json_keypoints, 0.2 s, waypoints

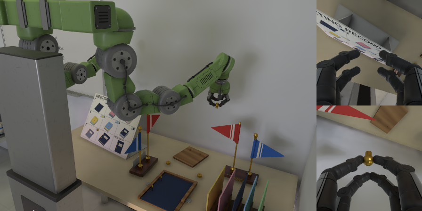R 612 -398 369, 46 18 -87, -38 93 -1, 14, tips 19 -16 146, 18 14 146, -18 6 146, -18 -4 146. L 547 194 334, 0 0 -100, 35 -94 0, 34, tips 18 25 147, 18 -25 146, -18 -25 146, -18 25 146. Base. Camera -584 -751 815, 81 47 -36, 51 -86 2
{"right": {"points": [556.1, -419.6, 472.9, 618.1, -413.8, 368.9, 605.2, -382.0, 368.6], "thumb": [18.9, -16.3, 145.9], "index": [18.4, 14.0, 145.9], "middle": [-18.4, 5.9, 146.1], "ring": [-18.4, -4.2, 146.2]}, "left": {"points": [547.1, 194.0, 453.8, 556.7, 168.4, 333.8, 537.5, 219.3, 333.8], "thumb": [18.4, 25.3, 146.7], "index": [18.4, -25.1, 146.5], "middle": [-18.4, -25.1, 146.5], "ring": [-18.4, 24.9, 146.5]}, "base": [0.0, 0.0, 0.000]}

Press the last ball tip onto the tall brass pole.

{"right": {"points": [550.4, -473.9, 487.0, 609.3, -461.4, 382.7, 601.7, -442.8, 382.6], "thumb": [18.8, -0.9, 139.3], "index": [18.4, -8.9, 134.7], "middle": [-18.4, -17.6, 132.6], "ring": [-18.4, 19.8, 131.8]}, "left": {"points": [547.4, 193.5, 453.8, 557.0, 167.9, 333.8, 537.7, 219.0, 333.8], "index": [18.4, -25.4, 147.0], "middle": [-18.4, -25.4, 147.0], "ring": [-18.4, 25.4, 147.0]}, "base": [0.0, -0.2, 0.000]}
